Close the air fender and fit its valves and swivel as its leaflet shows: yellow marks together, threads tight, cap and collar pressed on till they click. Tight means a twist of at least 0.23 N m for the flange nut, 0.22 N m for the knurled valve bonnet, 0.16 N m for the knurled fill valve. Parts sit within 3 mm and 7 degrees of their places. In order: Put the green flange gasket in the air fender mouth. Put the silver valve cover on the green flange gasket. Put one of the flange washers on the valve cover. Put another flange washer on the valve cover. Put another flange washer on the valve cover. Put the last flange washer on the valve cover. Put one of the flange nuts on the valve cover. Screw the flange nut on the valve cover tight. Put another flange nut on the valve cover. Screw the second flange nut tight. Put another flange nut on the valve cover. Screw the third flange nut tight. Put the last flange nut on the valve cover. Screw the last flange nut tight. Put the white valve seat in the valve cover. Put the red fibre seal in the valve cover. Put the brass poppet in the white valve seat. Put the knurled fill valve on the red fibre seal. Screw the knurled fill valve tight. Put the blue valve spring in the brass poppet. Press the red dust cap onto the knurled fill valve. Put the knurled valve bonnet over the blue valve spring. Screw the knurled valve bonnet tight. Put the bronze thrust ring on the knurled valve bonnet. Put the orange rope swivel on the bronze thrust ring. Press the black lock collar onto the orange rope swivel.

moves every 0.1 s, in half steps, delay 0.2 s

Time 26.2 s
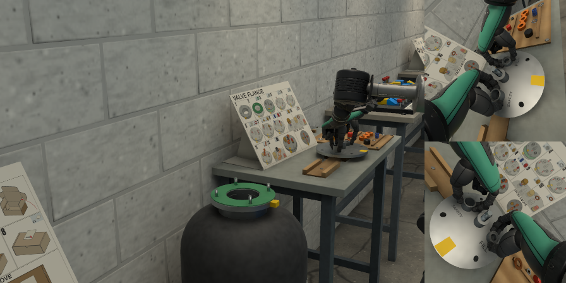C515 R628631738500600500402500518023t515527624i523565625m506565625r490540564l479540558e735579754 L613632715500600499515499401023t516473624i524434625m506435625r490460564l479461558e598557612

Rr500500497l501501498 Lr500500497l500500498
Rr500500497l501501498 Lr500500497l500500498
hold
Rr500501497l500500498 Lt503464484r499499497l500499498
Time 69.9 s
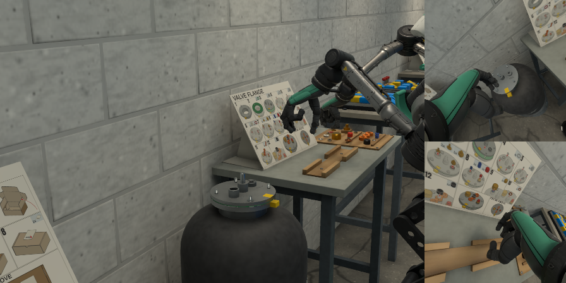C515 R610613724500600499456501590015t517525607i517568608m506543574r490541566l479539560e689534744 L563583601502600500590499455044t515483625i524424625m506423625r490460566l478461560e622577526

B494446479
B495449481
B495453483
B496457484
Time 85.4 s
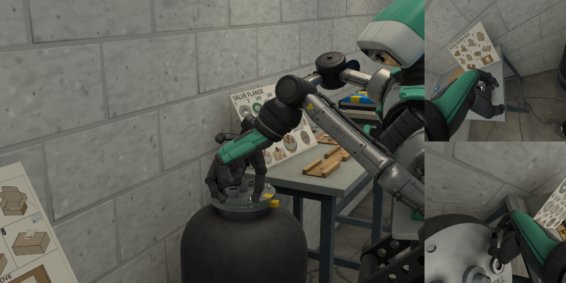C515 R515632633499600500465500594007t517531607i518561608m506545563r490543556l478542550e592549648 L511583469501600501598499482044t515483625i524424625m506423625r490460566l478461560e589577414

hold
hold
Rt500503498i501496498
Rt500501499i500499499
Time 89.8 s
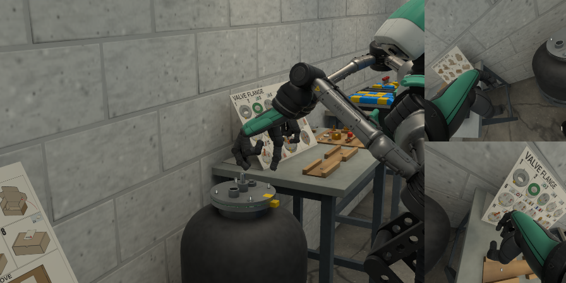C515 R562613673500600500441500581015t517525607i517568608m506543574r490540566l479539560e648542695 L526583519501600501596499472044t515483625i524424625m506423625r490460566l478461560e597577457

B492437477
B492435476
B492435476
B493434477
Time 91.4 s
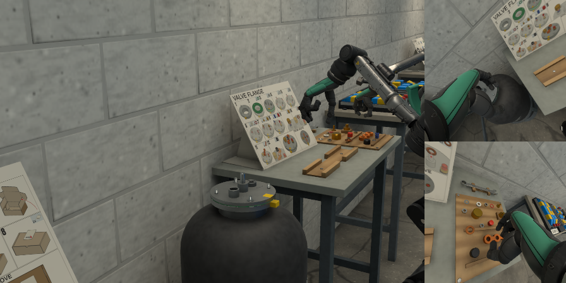C515 R654613769500600500463500593015t517525607i517568608m506543574r490540566l479539560e743542769 L580583630501600500586499449044t515483625i524424625m506423625r490460566l478461560e633577551

B497469489
B497474490
B498478492
B498483494
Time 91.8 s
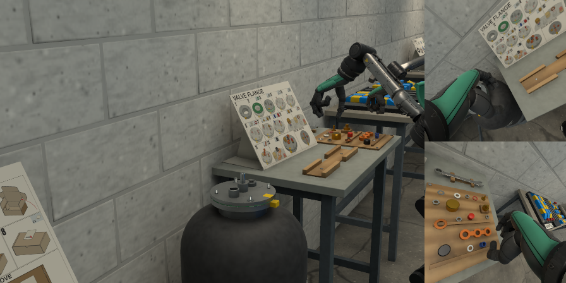C515 R670613782500600500467500594015t517525607i517568608m506543574r490540566l479539560e759542778 L591583645501600500584499445044t515483625i524424625m506423625r490460566l478461560e640577564

B499488496
hold
hold
hold
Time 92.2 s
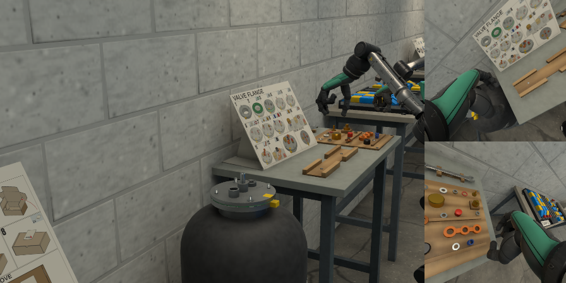C515 R678613787500600500469500595015t517525607i517568608m506543574r490540566l479539560e766542782 L596583653501600500583499444044t515483625i524424625m506423625r490460566l478461560e644577571

hold
hold
hold
hold
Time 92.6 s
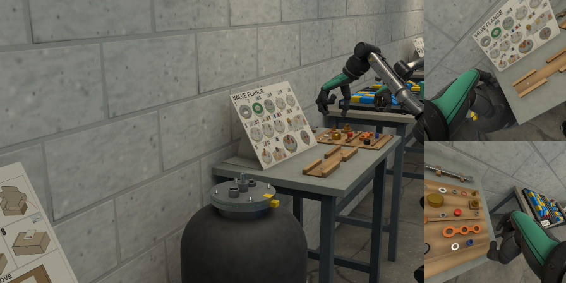C515 R678613787500600500469500595015t517525607i517568608m506543574r490540566l479539560e767542782 L596583652502600500583499444044t515483625i524424625m506423625r490460566l478461560e644577571

hold
hold
R480504498t500498500i500502500
R458510496
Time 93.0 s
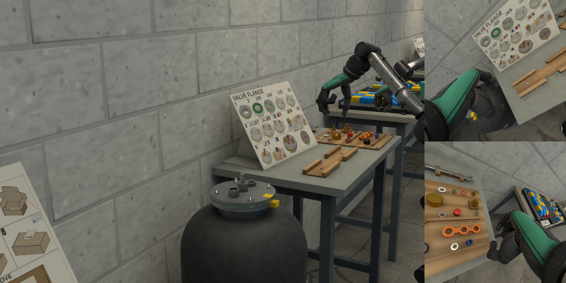C515 R678613787500600500469500595015t517525607i517568608m506543574r490540566l479539560e767542782 L596583653502600500583499444044t515483625i524424625m506423625r490460566l478461560e644577571

R434516495
R416518493
R402522493
R398524490
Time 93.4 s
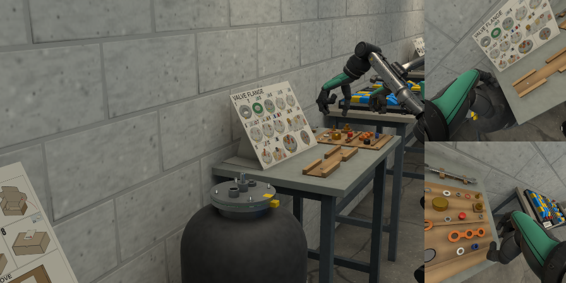C515 R671615787500600500469500595018t517524607i517570608m506543574r490540566l479539560e758541783 L596583653501600500583499444044t515483625i524424625m506423625r490460566l478461560e644577571

R396522491
R396522491
R396524491
R396524491
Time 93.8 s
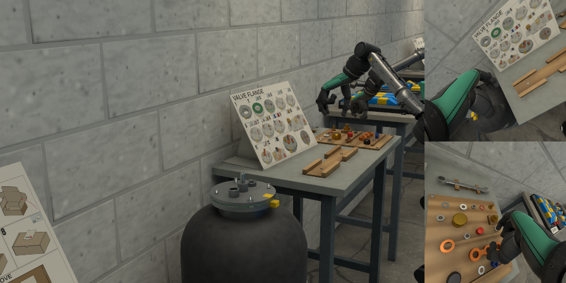C515 R650619786501600500469501595018t517523607i517570608m506543574r490540566l479539560e736544780 L596583653501600500583499444044t515483625i524424625m506423625r490460566l478461560e644577571

R398522492502500502500
R400522492
R416518493
R436514495
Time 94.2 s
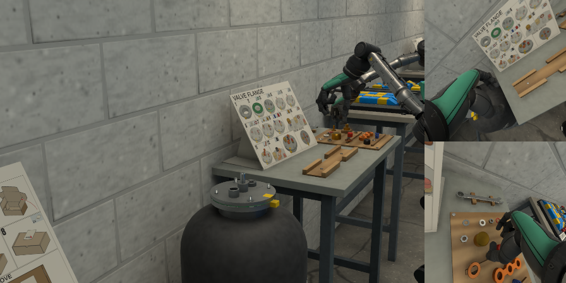C515 R628624784501600500469501595018t517523607i517570608m506543574r490540566l479539560e717550772 L596583653501600500583499444044t515483625i524424625m506423625r490460566l478461560e644577571

R458508498
R476506499
R487502502
R494500501
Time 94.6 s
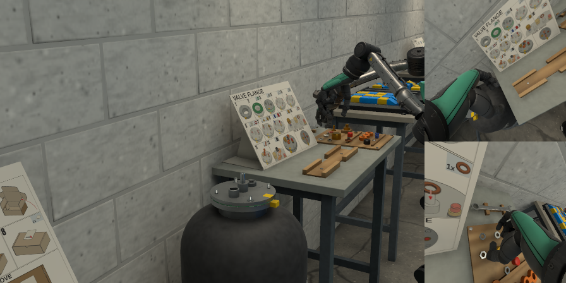C515 R614628783501600500469501595018t517523607i517570608m506543574r490540566l479539560e704557763 L596583653502600500583499444044t515483625i524424625m506423625r490460566l478461560e644577571

R496500499
R498500500
hold
R500498502
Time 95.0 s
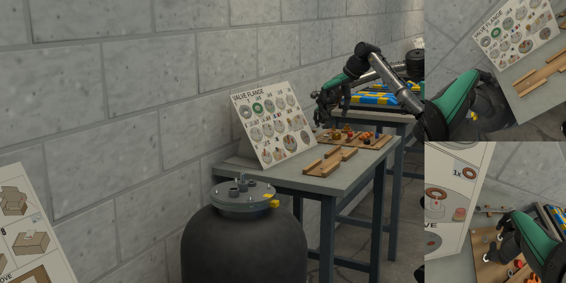C515 R612628783500600500469500595018t517523607i517570608m506543574r490540566l479539560e703558761 L596583653502600500583499444044t515483625i524424625m506423625r490460566l478461560e644577571

hold
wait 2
R500518500500502502500
R500538502
R502552502
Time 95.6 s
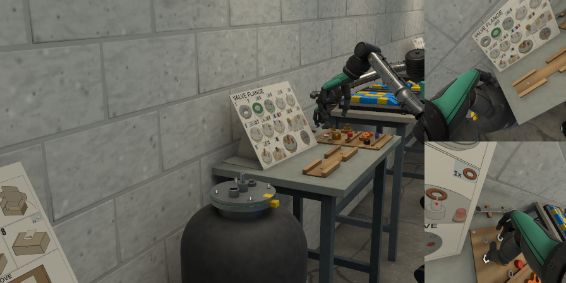C515 R612628783500600500469500595018t517523607i517570608m506543574r490540566l479539560e703558761 L596583653502600500583499444044t515483625i524424625m506423625r490460566l478461560e644577571

R502554500
R500544500
R500530498
hold
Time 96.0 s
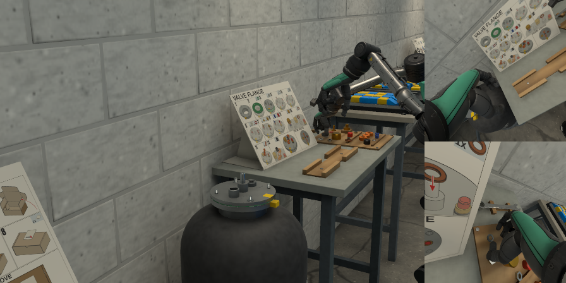C515 R612637784499600500470500595018t517523607i517570608m506543574r490540566l479539560e702563760 L596583653502600500583499444044t515483625i524424625m506423625r490460566l478461560e644577571

R500504500
hold
hold
Rt500503500i500498501
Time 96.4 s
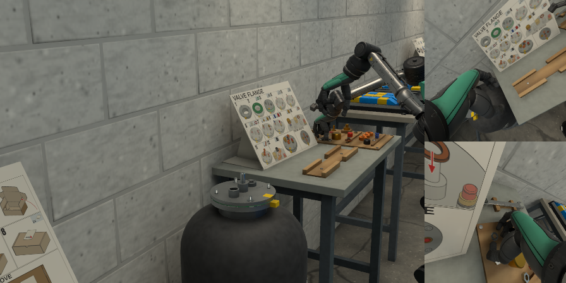C515 R612641784499600500470500595018t517523607i517570607m506543574r490540566l479539560e701566759 L596583652501600500583499444044t515483625i524424625m506423625r490460566l478461560e644577571

Rt500505500i500496501
hold
Ri501495501
Rt501502500i501495500
hold
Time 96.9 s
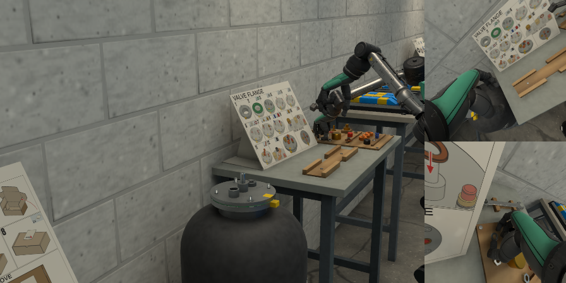C515 R612641784499600500470499595012t517528606i517566607m506543574r490540566l479539560e701566759 L596583653502600500583499444044t515483625i524424625m506423625r490460566l478461560e644577571

Rt500502500i500495500
Rt500503500i500496501
Ri500496501
Rt500500499i500499500
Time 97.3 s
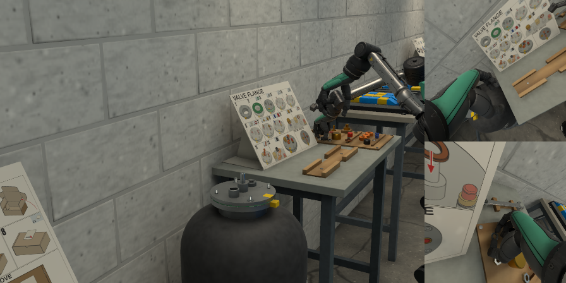C515 R612641784499600500470500595007t517530606i518561607m506543574r490540566l479539560e701566759 L596583652502600500583499444044t515483625i524424625m506423625r490460566l478461560e644577571

Rt501502498i501497498m500500498r500501498l500500498
Rt501504498i501496498m500500497r500500497l501500497
Rm500500497
Rt500504498m500500497r500500497l501501497
R500502500m500500497r500500497
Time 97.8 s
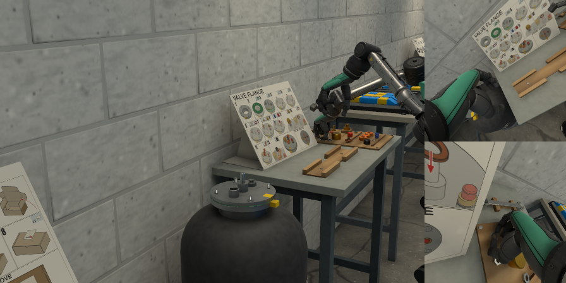C515 R612641784499600500470499595007t518530606i518561607m506544572r490540564l479539558e701566759 L596583653502600500583499444044t515483625i524424625m506423625r490460566l478461560e644577571

R500492500m500500497l500500498
R500478500m500500497r500500497l500500498
R502456500
R508440500i501494497m500500497r500501497l500501498
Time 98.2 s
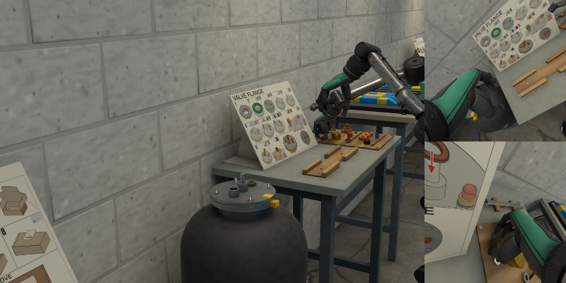C515 R612641784499600500470500595006t518531607i518561608m506544569r490540561l479540555e701565759 L596583652502600500583499444044t515483625i524424625m506423625r490460566l478461560e644577571

R535436501500504500500
R565442503500506500500m500500497r500501498l500501498
R591456504500508500500e569436554
R603468504498510500500e575446552
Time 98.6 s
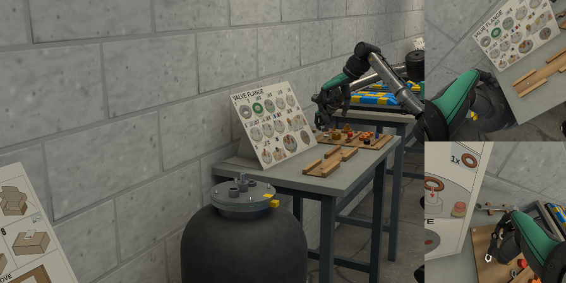C515 R614630784499600500471499596006t518531606i518561608m506544565r490541558l479540553e705558763 L596583652502600500583499444044t515483625i524424625m506423625r490460566l478461560e644577571

R609476503498510498500m500501499r499501499l500501499
R609478503498510498500
R607478505498510498500
R607476505498510498500t499503498r500502499
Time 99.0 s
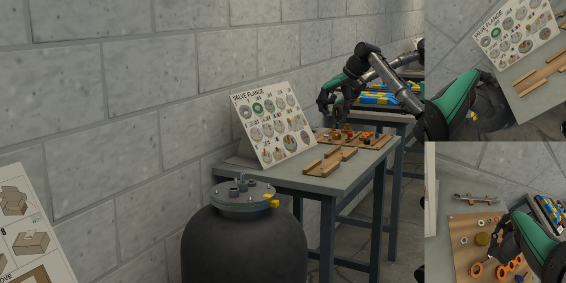C515 R634623784498600501477499597006t518531606i518561608m506544563r490541557l478541551e721547774 L596583653502600500583499444044t515483625i524424625m506423625r490460566l478461560e644577571

R607476503498510498500
R607478503498510498500
R603478504498510498500
R595480505500508498500
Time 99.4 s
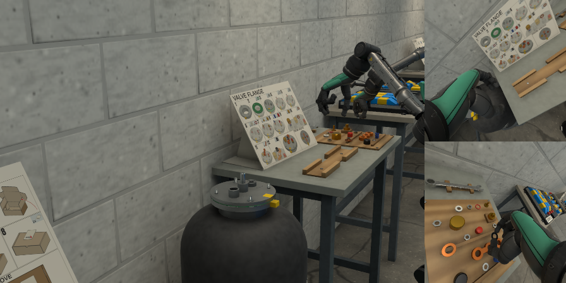C515 R656618784498600500484499599007t518531607i518561608m506545563r490543556l478542551e739542780 L596583653502600500583499444044t515483625i524424625m506423625r490460566l478461560e644577571

R577484503500506498500
R557488501498506498500
R530494502
hold
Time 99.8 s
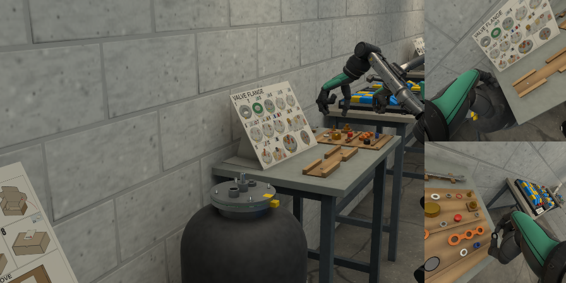C515 R675614785498600501489499599007t518531607i518561608m506545563r490543556l478542551e757541782 L596583653502600500583499444044t515483625i524424625m506423625r490460566l478461560e644577571

hold
hold
hold
B500502501
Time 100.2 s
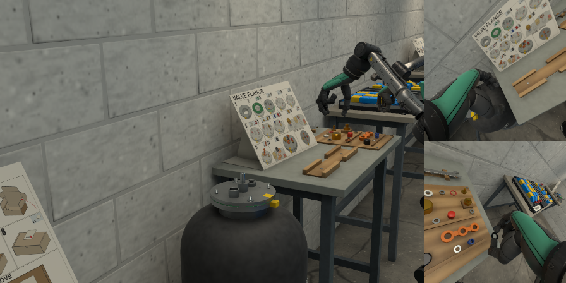C515 R679613785499600500491500600007t518531607i518561608m506545563r490543556l478542551e761541782 L596583653502600500583499444044t515483625i524424625m506423625r490460566l478461560e644577571

B500507503
B501513504
B501518506
B501523508
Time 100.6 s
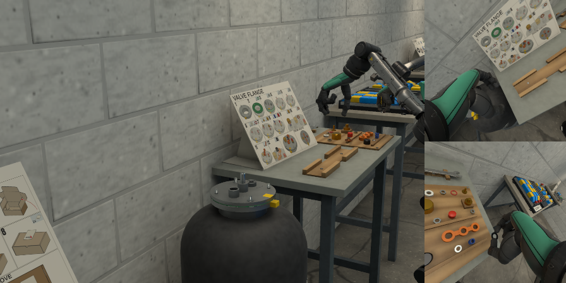C515 R678613784499600500490500600007t518531607i518561608m506545563r490543556l478542551e760541782 L596583652501600500583499444044t515483625i524424625m506423625r490460566l478461560e644577570

B501528511
B501533512
B501538514
B502543515
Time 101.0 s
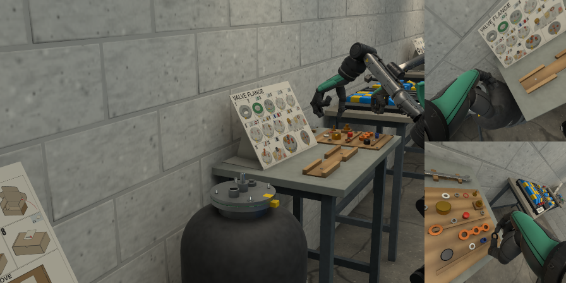C515 R668613777499600500488500599007t518531607i518561608m506545563r490543556l478542551e750541776 L589583642501600500584499446044t515483625i524424625m506423625r490460566l478461560e639577562

B502547517
R498500498 B502550518
B502553520
B502557521
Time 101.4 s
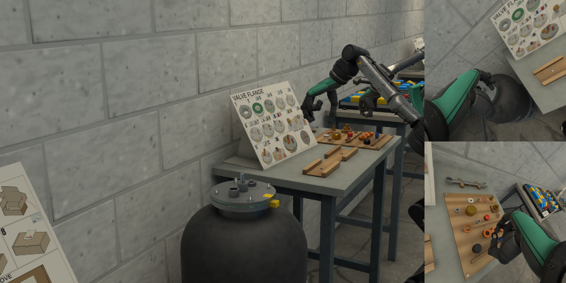C515 R651613762499600500484500599007t518531607i518561608m506545563r490543556l478542551e733541765 L578583624501600500586499450044t515483625i524424625m506423625r490460566l478461560e631577546

B501560522
B502562522
B502563523
B502565524
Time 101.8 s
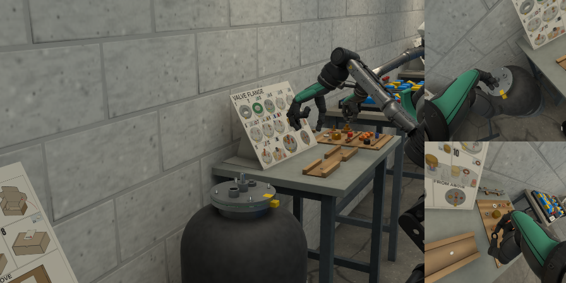C515 R629613741499600500478500598007t518531607i518561608m506545563r490543556l478542551e711541749 L564583599501600500589499455044t515483625i524424625m506423625r490460566l478461560e622577524

B502566524
B502567524
B502567524
R500498498 B502566524
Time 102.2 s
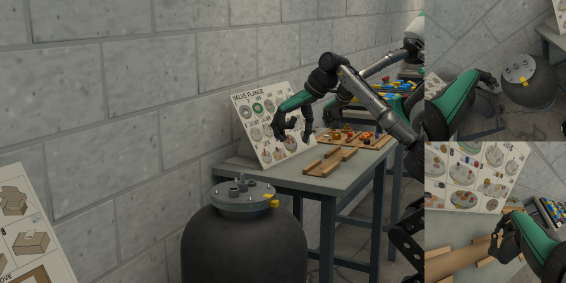C515 R605613715499600500471500596007t518531607i518561608m506545563r490543556l478542551e686541729 L550583570501600500592499461044t515483625i524424625m506423625r490460566l478461560e613577499

B502565524
Rt499502499i501493496 B502564524
B502563523
B502560522
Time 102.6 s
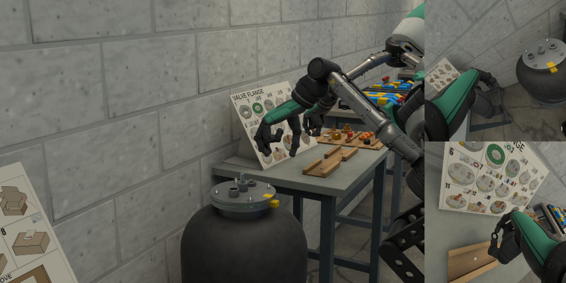C515 R582613687499600500465500594007t518531607i518561608m506545563r490543556l478542551e662541707 L537583538502600500595499467044t515483625i524424625m506423625r490460566l478461560e605577472

B501558521
B502555520
B502552518
B502548517
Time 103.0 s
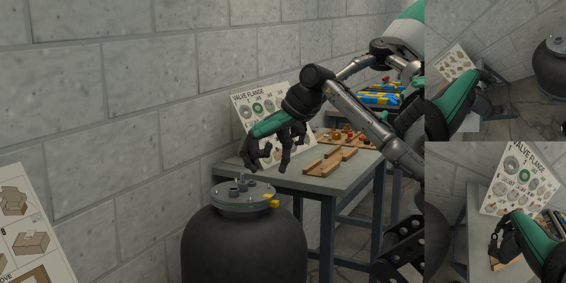C515 R563613660499600500459500591007t517530608i518560607m506545563r490543556l478542551e642541685 L528583508502600501596499474044t515483625i524424625m506423625r490460566l478461560e600577447

B501544516
B501539515
B501535513
B501530511
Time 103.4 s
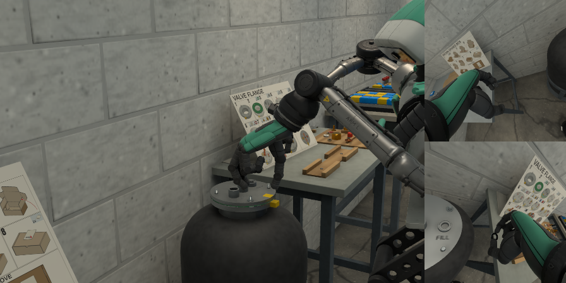C515 R549613637499600500454500589007t517530608i518560607m506545563r490543556l478542551e626541666 L521583484502600501598499478044t515483625i524424625m506423625r490460566l478461560e597577426

B501525509
Rt500504497i501495498 B501520507
B501515505
B501509503
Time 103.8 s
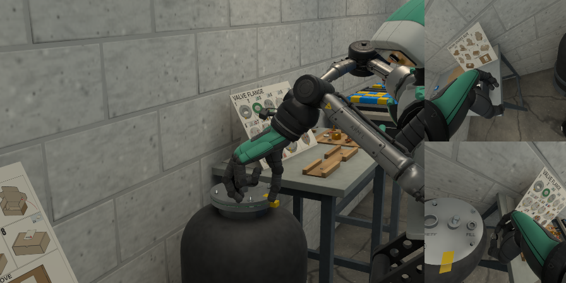C515 R541613622499600500451500587007t517530608i518560607m506545563r490543556l478542551e617541654 L518583468501600501598499482044t515483625i524424625m506423625r490460566l478461560e596577413

hold
hold
hold
hold
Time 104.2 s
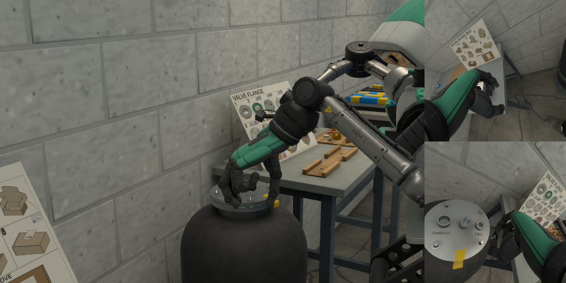C515 R538613618499600500451500587007t518531607i519560608m506545563r490543556l478542551e614541650 L517583463501600501598499483044t515483625i524424625m506423625r490460566l478461560e595577409

hold
hold
hold
hold
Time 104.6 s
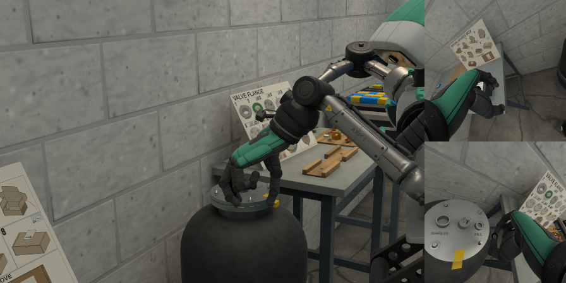C515 R539613618499600499451500587007t518531607i519560608m506545563r490543556l478542551e614541650 L517583463501600501598499483044t515483625i524424625m506423625r490460566l478461560e595577409

R502522500
R502544498500498500500
R503562496
R503564496
